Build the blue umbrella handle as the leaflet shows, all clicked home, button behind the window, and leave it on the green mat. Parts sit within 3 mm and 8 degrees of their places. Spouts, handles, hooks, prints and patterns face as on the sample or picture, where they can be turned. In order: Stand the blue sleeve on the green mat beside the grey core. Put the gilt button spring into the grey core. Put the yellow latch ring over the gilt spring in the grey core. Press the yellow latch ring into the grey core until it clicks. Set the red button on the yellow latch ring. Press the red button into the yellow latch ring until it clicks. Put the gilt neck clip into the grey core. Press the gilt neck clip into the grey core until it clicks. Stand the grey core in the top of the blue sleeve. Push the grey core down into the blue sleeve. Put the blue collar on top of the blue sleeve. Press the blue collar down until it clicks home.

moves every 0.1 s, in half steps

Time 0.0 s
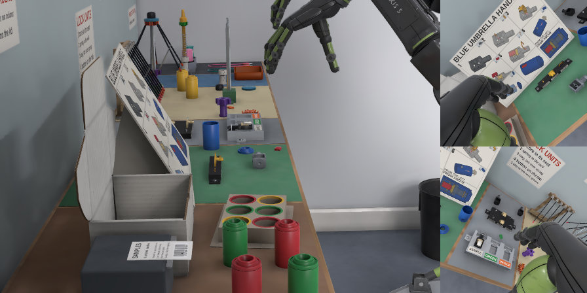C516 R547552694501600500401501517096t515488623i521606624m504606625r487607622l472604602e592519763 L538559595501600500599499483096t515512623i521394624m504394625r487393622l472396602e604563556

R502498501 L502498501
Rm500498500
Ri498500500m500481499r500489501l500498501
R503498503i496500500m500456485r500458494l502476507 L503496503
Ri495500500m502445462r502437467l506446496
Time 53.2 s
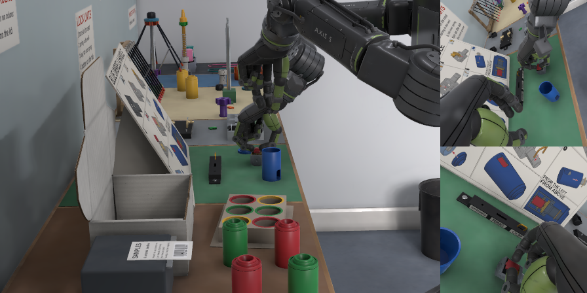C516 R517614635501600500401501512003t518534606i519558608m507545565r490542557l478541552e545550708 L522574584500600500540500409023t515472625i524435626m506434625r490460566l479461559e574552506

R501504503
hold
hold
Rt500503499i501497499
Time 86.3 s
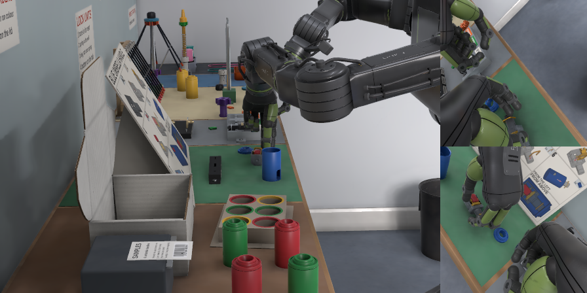C516 R529604673501600499409500459000t517537606i519557608m507544574r490540566l479540559e585544752 L525610641498598482490482402030t515476625i524430625m506430625r491460566l479461560e543563555

L500480500
L498480499503498499500
L494484498503494499500
L489488496502488501500
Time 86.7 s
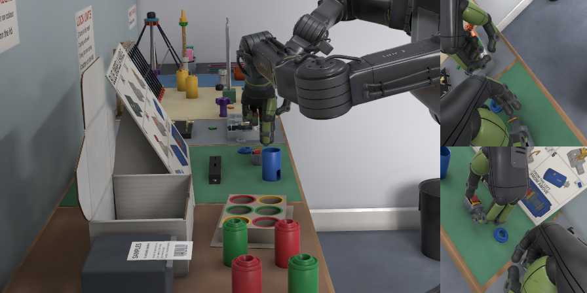C516 R529604673501600499409500459000t517537606i519557608m507544574r490540566l479540559e585544752 L524607641498599483492483402030t515476625i524430625m506430625r491460566l479461560e543562555

L485490494503486503500e500486489
L485492494503486503500e501492492
L485494494503484503500e502496490
L485496494503484503500e502496490
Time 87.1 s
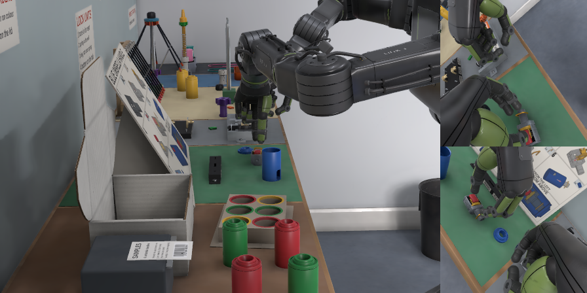C516 R529604673501600499409500459000t517537606i519557608m507544574r490540566l479540559e585544752 L520606641498599485504485401030t515476625i524430625m506430625r491460566l479461560e543560553

L488496493504486501500e502498490
L493494497502490501500e501500496
hold
L501498498
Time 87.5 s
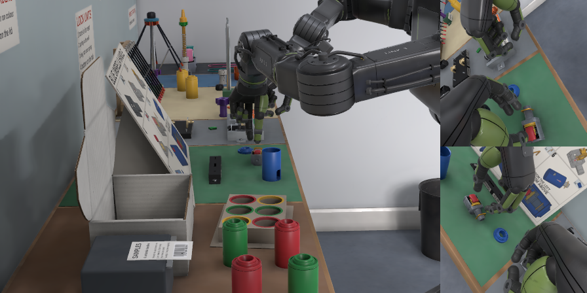C516 R529604673500600499409500458000t517537606i519557608m507544574r490540566l479540559e585544752 L518605640499599486512486402030t515476625i524430625m506430625r491460566l479461560e543560552

hold
hold
hold
L497500501500508500500
L493504506498516499500
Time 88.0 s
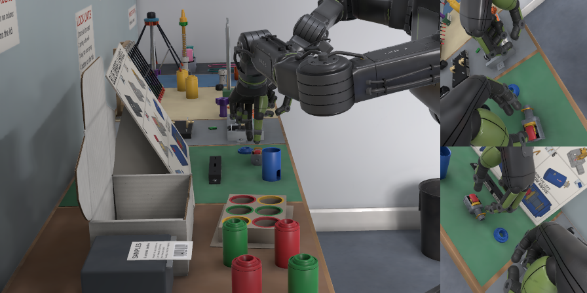C516 R529604673501600499409500459000t517537606i519557608m507544574r490540566l479540559e585544752 L518605640498599486509486401030t515476625i524430625m506430625r491460566l479461560e543560552

L493506508496518499500
L492506505496516499500
L493504506497516497500
L493504506499516497500
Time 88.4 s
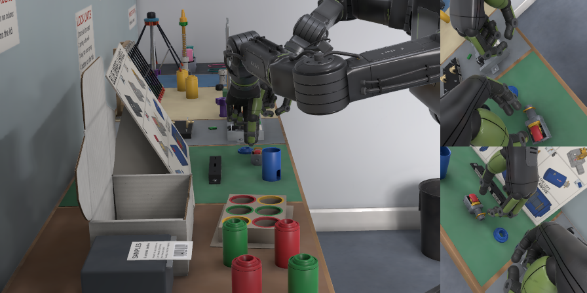C516 R529604673501600499409500459000t517537606i519557608m507544574r490540566l479540559e585544752 L515607642498599483496483402030t515476625i524430625m506430625r491460566l479461560e542560557

L496508505498512499500
L497512501
L501512498
L501510496
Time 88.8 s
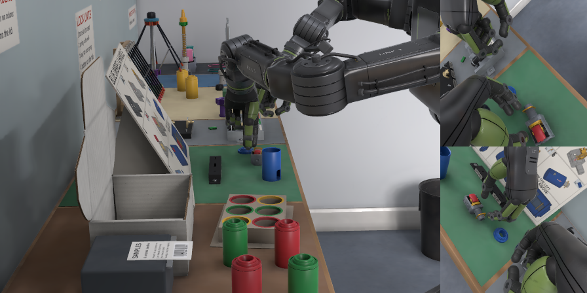C516 R529604673501600499409500459000t517537606i519557608m507544574r490540566l479540559e585544752 L515610643498598482490482402030t515476625i524430625m506430625r491460566l479461560e542562560

L500504494
hold
L501498496500502500500
hold
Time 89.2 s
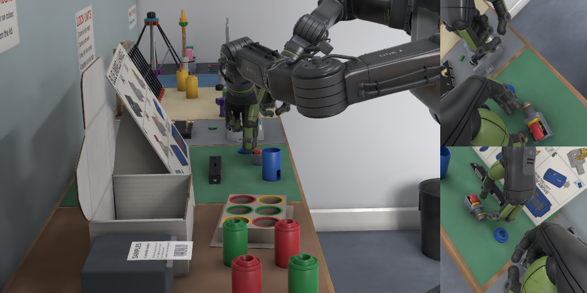C516 R529604673501600499409500458000t517537606i519557608m507544574r490540566l479540559e585544752 L514611642498598482490482402030t515476625i524430625m506430625r491460566l479461560e542562559

L503498499500500500500
hold
hold
L500494500
L500490504
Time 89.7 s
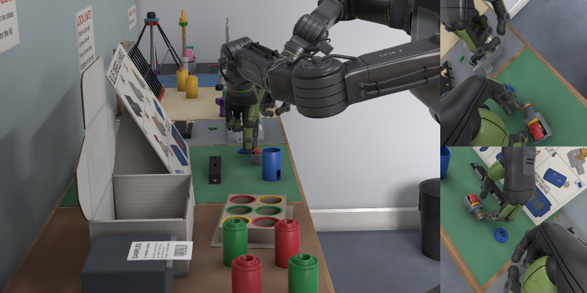C516 R529604673501600499409500459000t517537606i519557608m507544574r490540566l479540559e585544752 L514610642498598482490482402030t515476625i524430625m506430625r491460566l479461560e542562559

L501482503500498500500
L503478499
L507480494502492501500
L510488491504486501500
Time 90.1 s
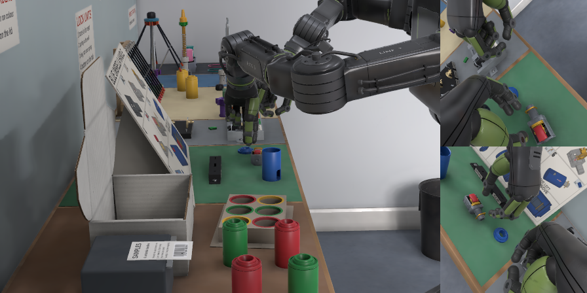C516 R529604673501600499409500459000t517537606i519557608m507544574r490540566l479540559e585544752 L515607643498598483493482402030t515476625i524430625m506430625r491460566l479461560e542560559

L512492492504482501500
L514494492503482503500
L514496490503482503500
L512496490504484501500e503496480
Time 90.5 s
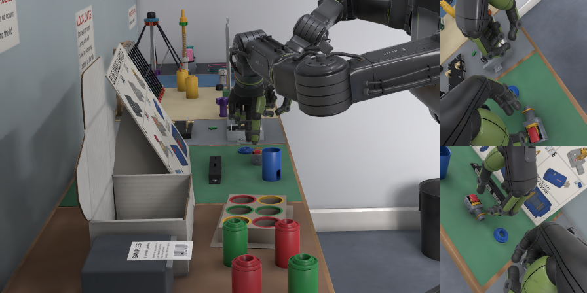C516 R529604673501600499409500458000t517537606i519557608m507544574r490540566l479540559e585544752 L517606641498599485507485401030t515476625i524430625m506430625r491460566l479461560e543560554

L508496495502490501500e503496486
L503496497e500494494
hold
hold
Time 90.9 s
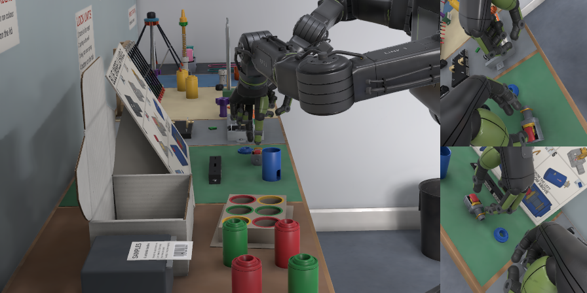C516 R529604673501600499409500459000t517537606i519557608m507544574r490540566l479540559e585544752 L518606640499599486511486402030t515476625i524430625m506430625r491460566l479461560e543559552

L501502498t500499500
L503508497t501493499i499503500m500503499r500500499l500500499
L503512497t500497500i500503500m500503500l501500500
L503510499t500492498i500504499m500504499l500500499
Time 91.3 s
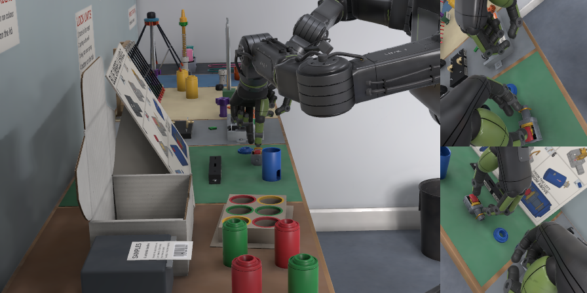C516 R529604673501600499409500459000t517537606i519557608m507544574r490540566l479540559e585544752 L519608640499599486511486402024t516472624i523432625m506432625r491460566l479461559e543560552

L501512498t500501500i501500500m500499500l500500501
L501514498t500502500i500500501m500500501
L503514499i500499501m500500501r500500501
L503518497t500503501
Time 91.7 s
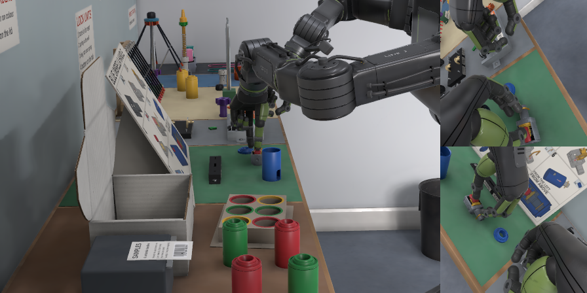C516 R530604673500600499409500459000t517537606i519557608m507544574r490540566l479540559e585544752 L518609641498599486511486402022t515471624i524436625m506433626r491460566l479461560e543562552

L501524496t500503501
L500530494i500496501
hold
L501530492498500499500i501494502
